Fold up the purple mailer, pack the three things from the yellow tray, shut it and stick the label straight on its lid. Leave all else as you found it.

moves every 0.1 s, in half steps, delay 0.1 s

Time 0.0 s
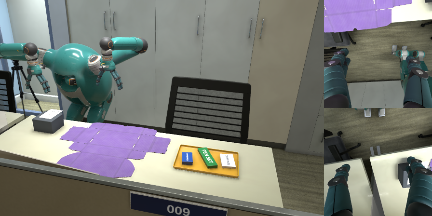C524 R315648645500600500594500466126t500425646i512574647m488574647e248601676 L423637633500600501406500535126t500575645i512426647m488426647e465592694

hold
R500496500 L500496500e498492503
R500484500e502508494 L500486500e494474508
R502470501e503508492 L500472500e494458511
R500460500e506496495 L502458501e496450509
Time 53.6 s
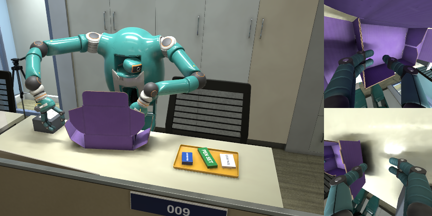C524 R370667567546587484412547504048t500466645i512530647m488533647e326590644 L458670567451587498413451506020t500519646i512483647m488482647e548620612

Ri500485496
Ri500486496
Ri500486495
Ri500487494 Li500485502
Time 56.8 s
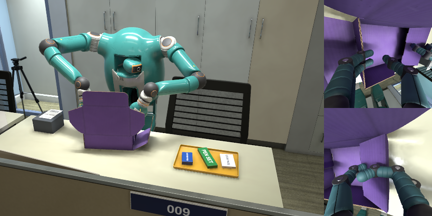C524 R412673565512594469401514503023t500466645i512478597m488533647e353582620 L458670567451587498413451506020t500519646i512482647m488482647e547620612

R490512497501500538500
R490510497503502537500
R487506498503502537500
R487504498501500538500i500500502 Lm500498500
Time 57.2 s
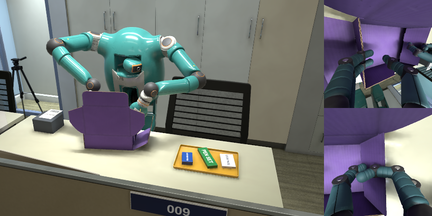C524 R409675565486594470401486504024t500465645i512478596m488533647e365581615 L458670567451587498413451506020t500519646i512482647m488482647e547620612

R487502498501500538500i500500503
R491500498503502537500i500501504
R497498498503502537500
R505500496503500537500i500501501 Li500486502
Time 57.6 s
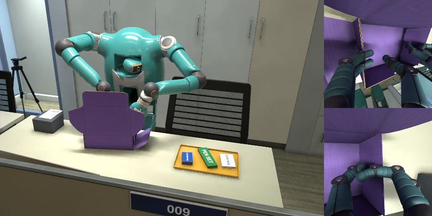C524 R407675565463588470407463504027t500462646i512478598m488533647e375581612 L458670567451587498413451506020t500519646i512482647m488482647e547620612

R502502497502500524500i500500499
Ri500500498
R494504498 Li500485503
hold
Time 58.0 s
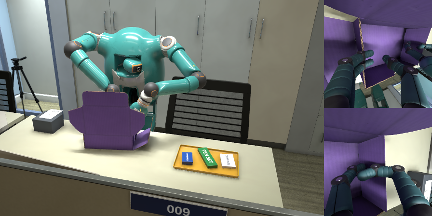C524 R408674565449581471415448503027t500462646i512479598m488533647e385583611 L458670567451587498413451506020t500519646i512482646m488482646e547620612

Rt500495501m500493500
Rt500480499m500488501
Rm500480495
Rt500497498m500480494
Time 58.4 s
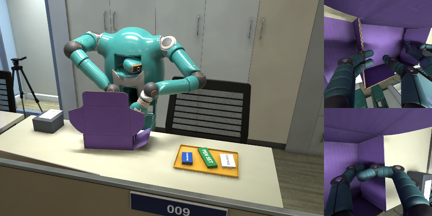C524 R407674565449581471415447503034t500451646i512479598m488526647e385583611 L458670567451587498413451506020t500519646i512482646m488482646e547620612

Rt500517501m500480493
Rt500528502m500481491
Rm500482490
Rm500482489
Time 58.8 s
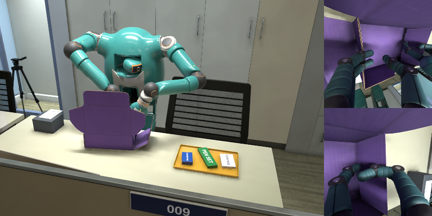C524 R408674565449581471415448503022t500454647i512479598m488508641e385583611 L458670567451587498413451506020t500519646i512482646m488482646e548620612

Rt500518499i500499499 Lm500498501
hold
Li500485504
hold
